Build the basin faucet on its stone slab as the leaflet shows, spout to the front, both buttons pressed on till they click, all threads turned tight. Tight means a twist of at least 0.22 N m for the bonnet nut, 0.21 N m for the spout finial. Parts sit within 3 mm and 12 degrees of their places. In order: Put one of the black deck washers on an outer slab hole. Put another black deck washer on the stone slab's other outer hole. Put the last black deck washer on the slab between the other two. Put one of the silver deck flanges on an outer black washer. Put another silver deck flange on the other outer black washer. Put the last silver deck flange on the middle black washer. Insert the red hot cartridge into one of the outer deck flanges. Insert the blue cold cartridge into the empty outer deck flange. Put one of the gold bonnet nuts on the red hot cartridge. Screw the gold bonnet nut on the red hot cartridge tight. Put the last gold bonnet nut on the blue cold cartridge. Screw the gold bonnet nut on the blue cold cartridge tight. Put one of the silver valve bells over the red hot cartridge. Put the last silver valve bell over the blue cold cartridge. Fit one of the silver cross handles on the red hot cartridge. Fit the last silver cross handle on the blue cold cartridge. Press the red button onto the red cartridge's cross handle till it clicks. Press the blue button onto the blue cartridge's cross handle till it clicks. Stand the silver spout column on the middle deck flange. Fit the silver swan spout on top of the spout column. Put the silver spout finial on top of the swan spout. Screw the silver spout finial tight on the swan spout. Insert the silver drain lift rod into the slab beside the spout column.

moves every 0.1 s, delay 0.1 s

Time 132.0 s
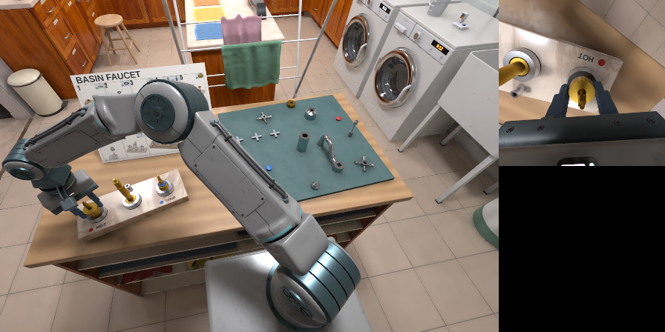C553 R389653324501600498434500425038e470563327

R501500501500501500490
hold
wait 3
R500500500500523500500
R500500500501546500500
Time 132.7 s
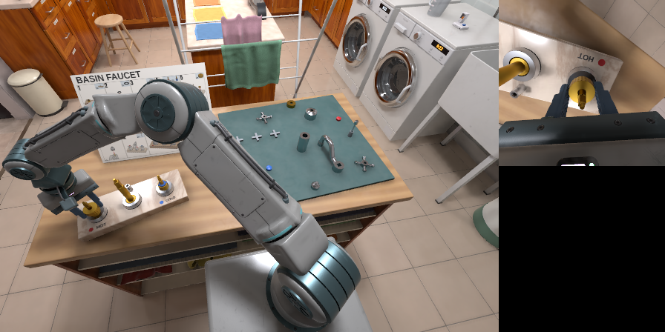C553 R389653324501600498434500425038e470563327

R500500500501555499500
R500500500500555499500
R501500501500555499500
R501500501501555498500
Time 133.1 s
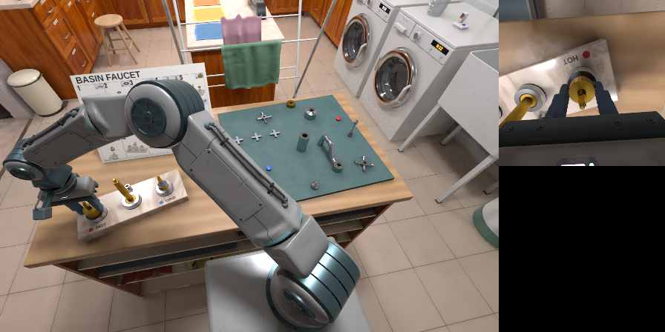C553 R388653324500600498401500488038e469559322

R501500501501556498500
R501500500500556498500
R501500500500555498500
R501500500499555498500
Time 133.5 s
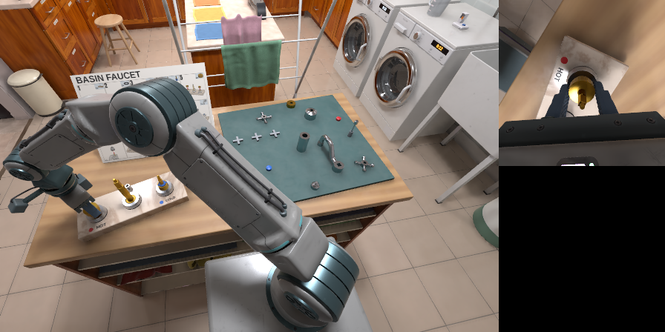C553 R389653324500600499424501565038e467556316

R500500500499555498500
R500500500499556498500
R500500500499556499500
R500500500499555499500
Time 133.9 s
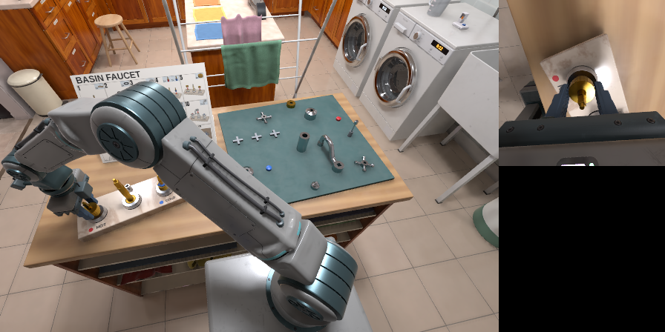C553 R389653324501600499495501600038e465554309

R500500500499555499500
R500500500500555499500
R500500500500555500500
R500500500500555499500
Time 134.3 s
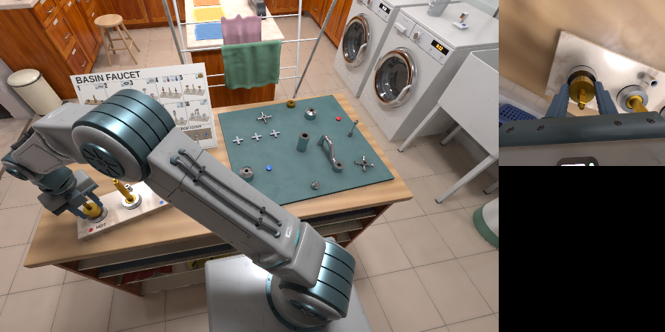C553 R389653324501600499570500572038e462553302

R500500500500555499500
R500500500500555499500
R500500500501556499500
R500500500501556498500
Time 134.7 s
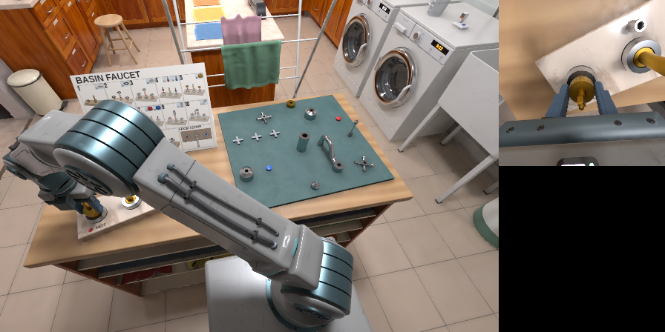C553 R389653324500600498600500498038e460553296

R500500500500555498500
R500500499500555498500
R500500499500555498500
R500500499499553499500
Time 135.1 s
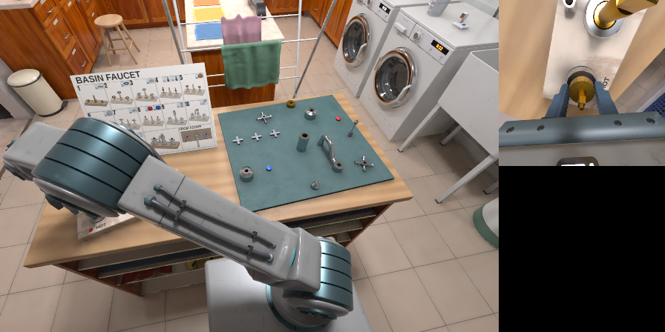C553 R389653324500600499567499426038e458553289

R500500499499542499500
R500500499499529499511
R500500499499516499500
R501500500500503500500
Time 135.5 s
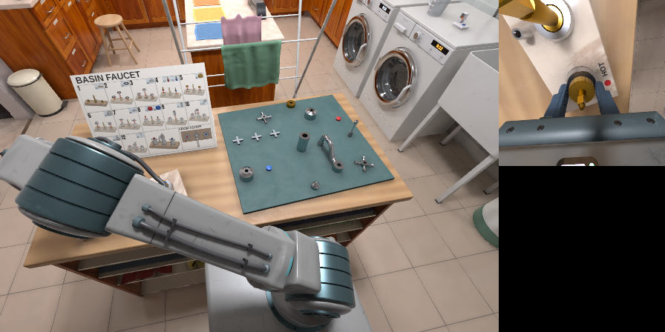C553 R389653324501600499510499401049e456555285

R501500501500479500500
R500500500500457500500
R500500501499447500500
R500499500499446501500
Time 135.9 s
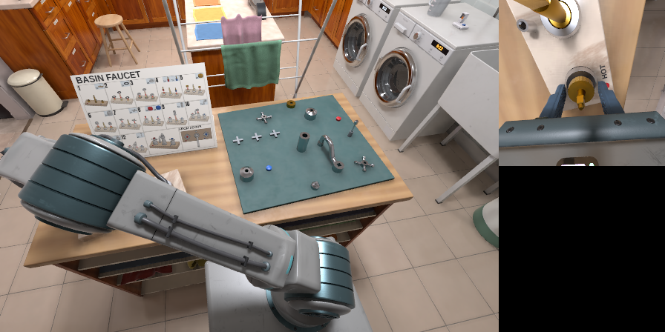C553 R389654324501600499536499407049e457554287

R501499500500445501500
R501500500500445501500
R500500500500445500500
R500500501500446500500
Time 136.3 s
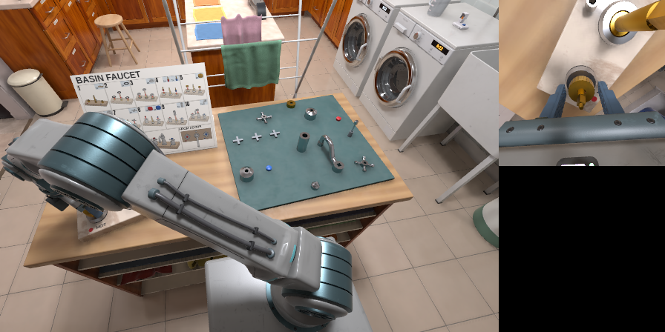C553 R389653324501600499592499462049e459553293

R500499500499446501500
R500499500499445501500
R501500500500445501500
R501500500500445500500
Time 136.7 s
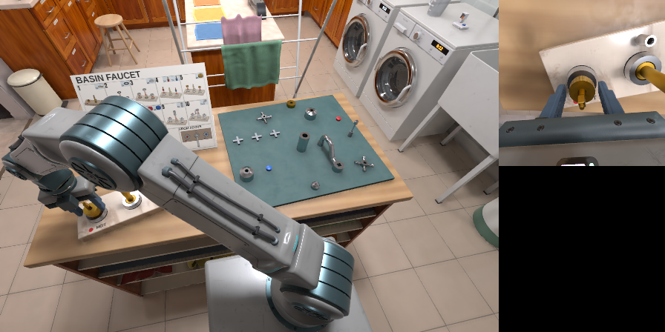C553 R389653324501600498592500540049e462553300

R500500500500446500500
R500500500500446501500
R500500500500445501500
R501500500500445500500
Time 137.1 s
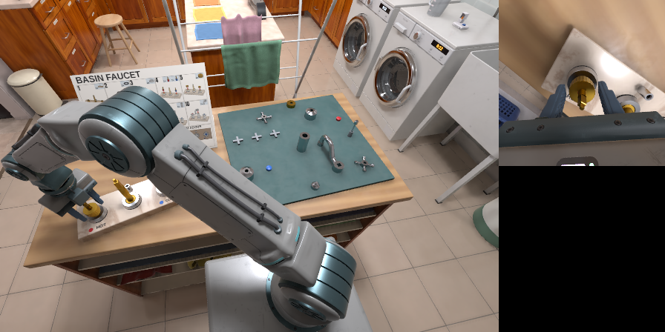C553 R389653324501600499534501594049e464553306

R500500500500446500500
R500500500500446500500
R501500501499445501500
R501500501499447501500
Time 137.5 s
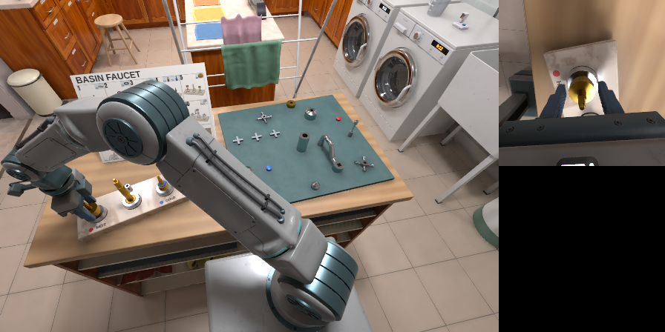C553 R389653324501600499455501590049e466555312

R500500500500458501500
R500500499500471500460
R500500499500484500460
R500500500500494500460
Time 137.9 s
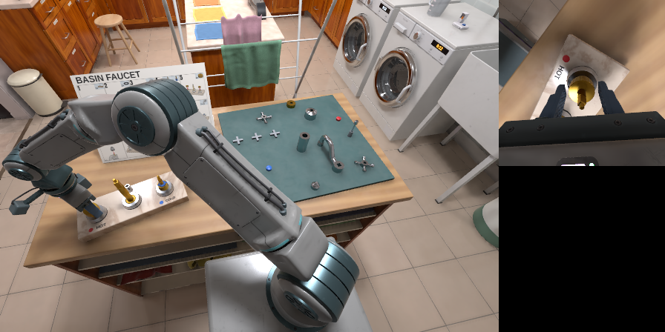C553 R389653324501600499411502546047e468557318

R500500500500499500490
R500500500500500500490
R500500500500500500490
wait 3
R500500500500522500500
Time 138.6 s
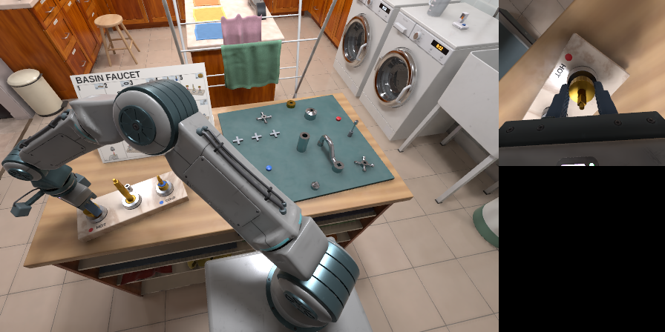C553 R389653324501600499409502541038e467557318

R500500500500545500500
R500500500500554499500
R500500500500555499500
R500500500500555499500
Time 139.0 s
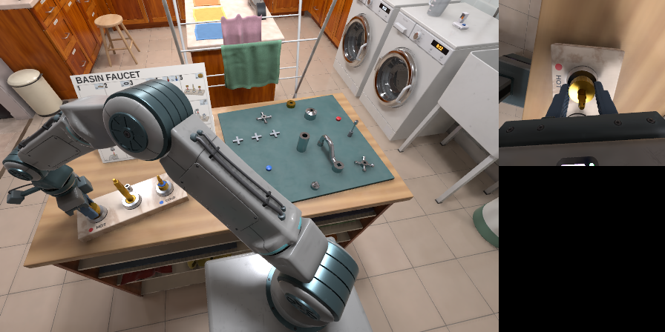C553 R389653324501600498450502586038e466556314

R500500500500555499500
R500500500500554499500
R500500500500554498500
R500500500500555498500
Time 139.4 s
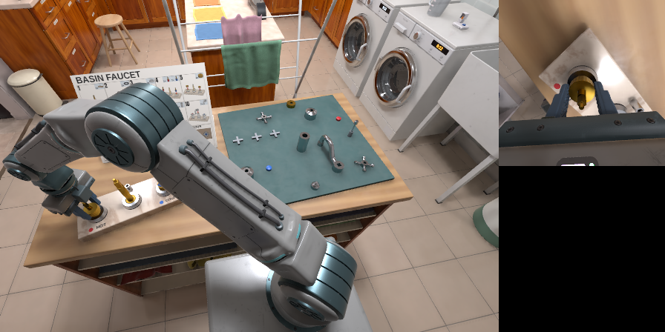C553 R389653324500600499528501596038e464553308

R500500500500555499500
R500500500500554499500
R500500500500554499500
R500500500501555499500
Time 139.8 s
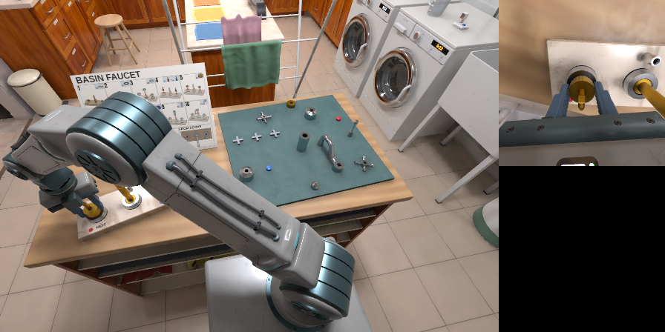C553 R389654324501600498589500546038e462553301

R500500500501555499500
R500500500500555498500
R500500500500552498500
R500500500500539498500
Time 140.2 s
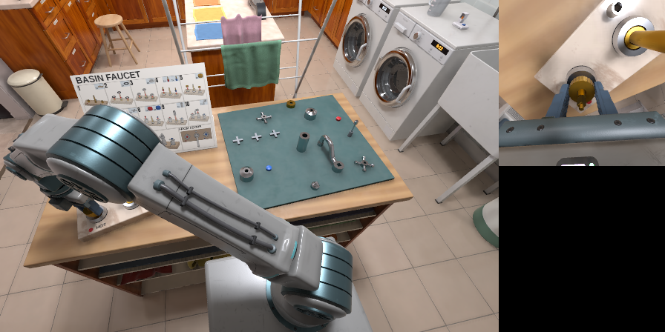C553 R389654324500600498595499468038e460553295

R500500500500525498500
R500500500500518499500
R500500500500517499500
R500500500500516499500
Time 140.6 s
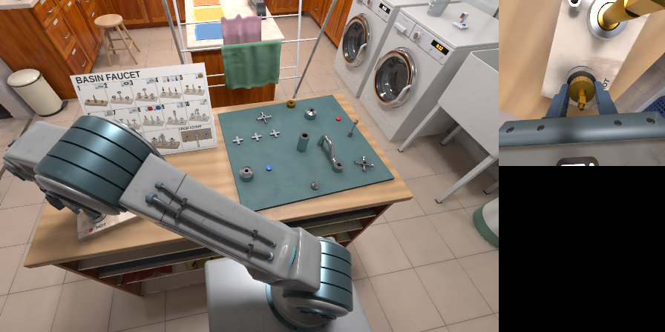C553 R389654324500600499576499434038e459553291

R500500500499516499500
R500500499499517499500
R500500499499518499500
R500500499499518499500
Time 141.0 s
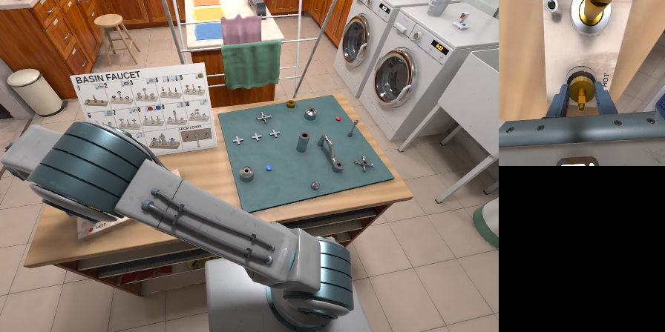C553 R389654324500600499558499419038e458554289

R500500500500517499500
R501500500500512499500
R501500500
R500500500500498500500
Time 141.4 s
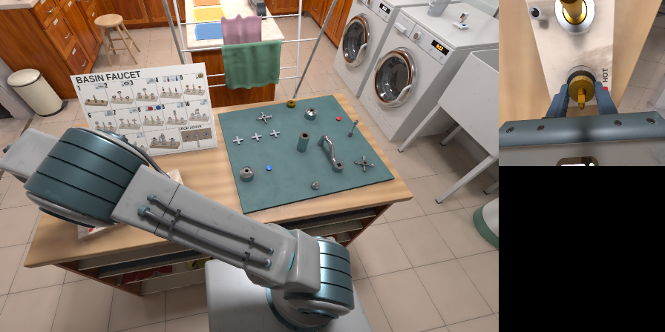C553 R389654324501600499544499410038e457554288

hold
hold
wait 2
R500500500500503500500
R500500500500507500500
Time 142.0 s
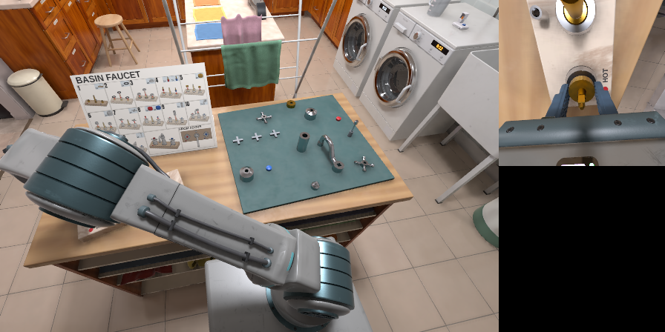C553 R388654324501600499545499411038e457554288

R500500500500508500500
hold
hold
R501500500500503500513
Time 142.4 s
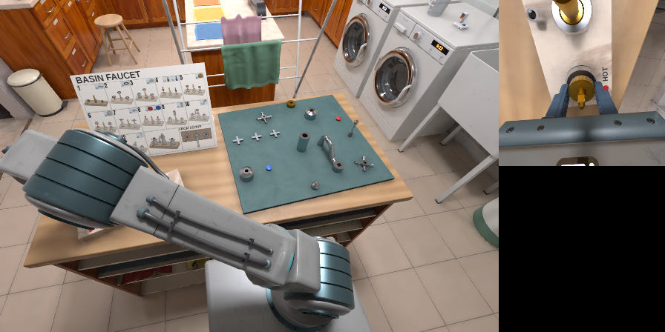C553 R388654324501600499540499408038e457554287

hold
hold
hold
hold
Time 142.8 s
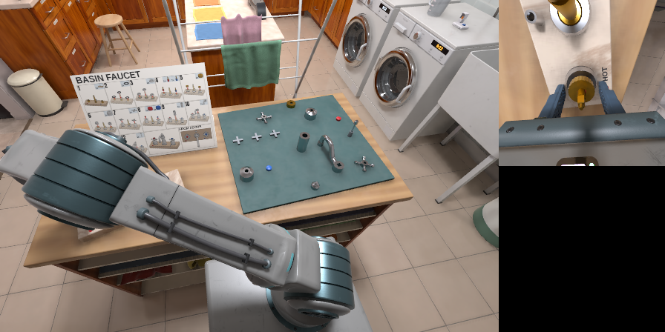C553 R389654324501600499538499408051e457554287

hold
R500487500
R500472500
R500456500
R501448500
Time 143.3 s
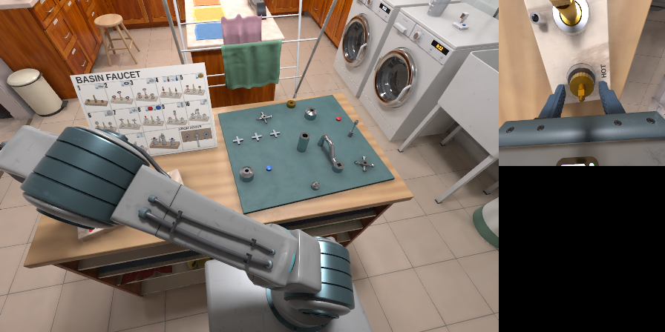C553 R388648324501600499538499407051e459552287

R503445502
R509447505500498500500
R522458514500496499500
R536473522500494498500
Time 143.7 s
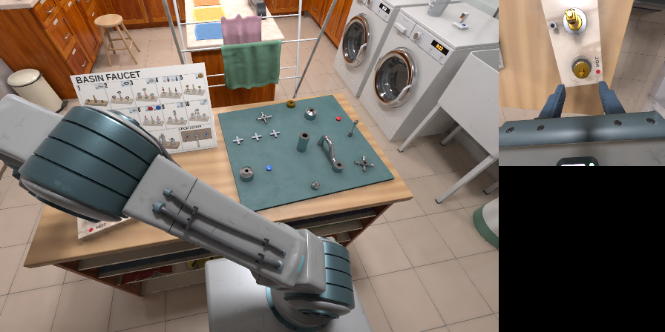C553 R390626325501600499539499408051e465544286

R545491528500492498500
R548503529501492499507
R548509530501492499500
R548509530501492498500
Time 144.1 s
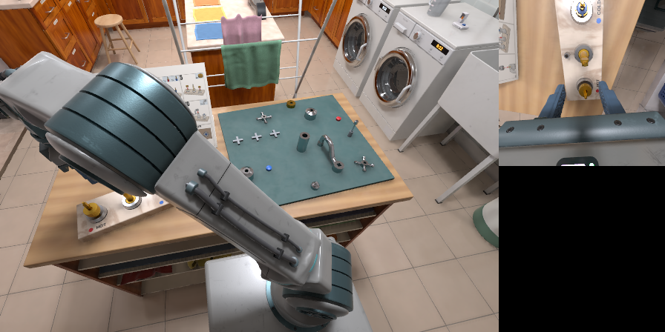C553 R407620335502600500548499412058e476535289

R548510530501491498500
R549509530501491498500
R549509530501492498500
R548509530501492499500
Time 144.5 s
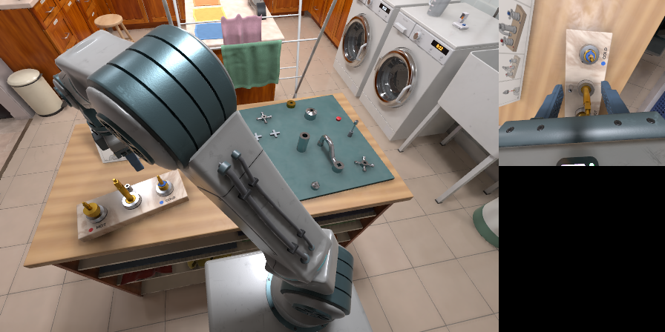C553 R428624348504600501559499419058e485530293

R548510530501492499500
R549509530502492498500
R548509531502492498500
R547510531501492499500
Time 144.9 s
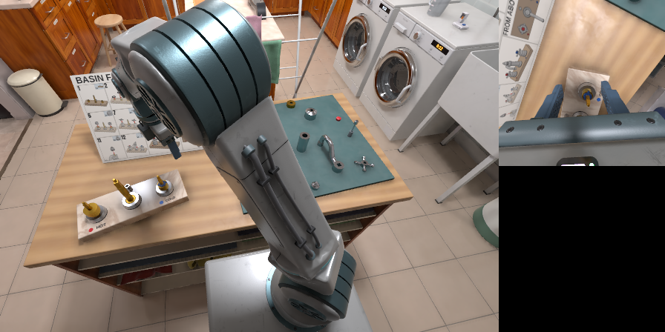C553 R448628361506600504568499427058e493528297

R547510533501492499500
R546509534502491499500
R545509534502491499500
R545509535501492499500
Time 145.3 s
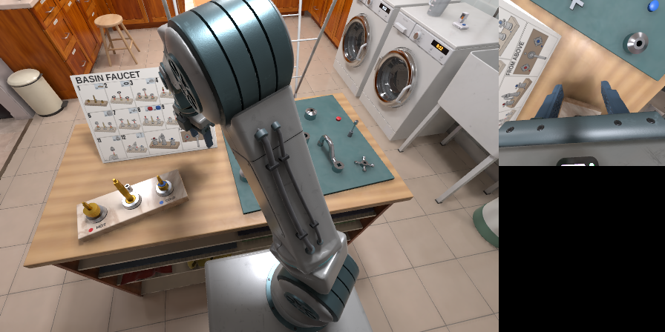C553 R468632375506600506577499436058e498527304

R544510536501492499500
R543510537502492499500
R542509538502492499500
R541509539502491499500
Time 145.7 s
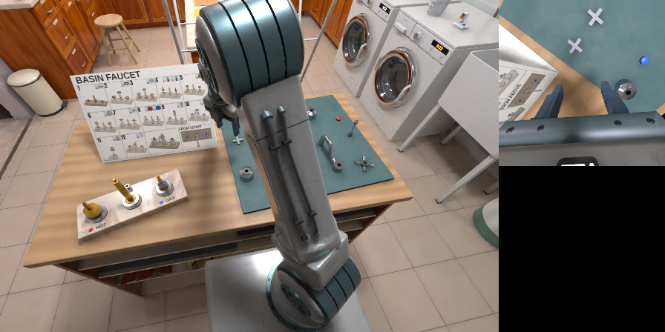C553 R487636390506599509584499446058e502530314

R541510540502491499500
R540509540502492499500
R539509540502492499500
R539509541502492499500
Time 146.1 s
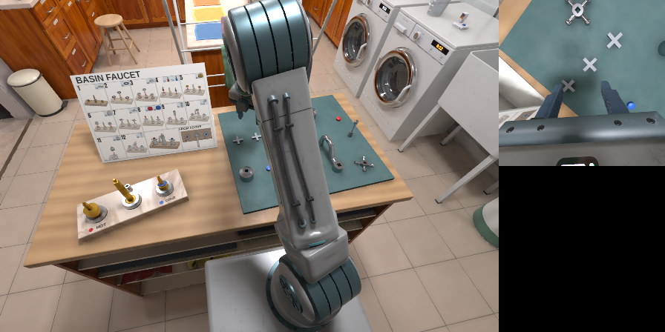C553 R504640407506599512591499458058e508535326

R540510541502492499500
R540510541502492500500
R539509540502491500500
R539509540502491500500
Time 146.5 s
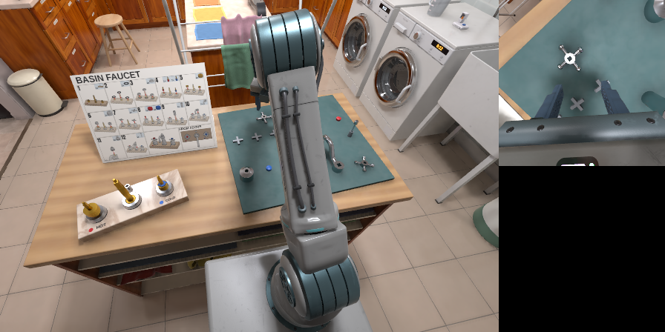C553 R521645424505599514595499469058e516544339

R539509541503492500500
R540510541503492500500
R539509540502492500500
R537510537502492499500
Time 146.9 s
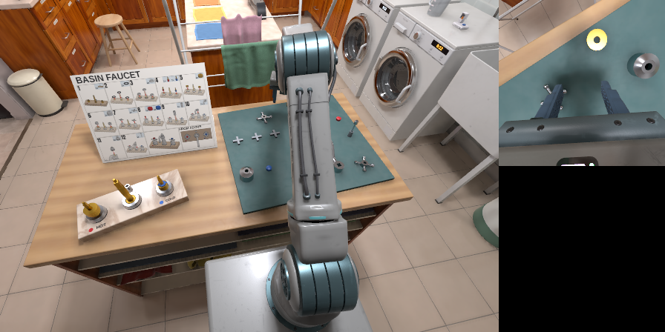C553 R537649442503598518598500481058e528556351

R526514528502494500500
R515517516501497500500
R506511507
hold
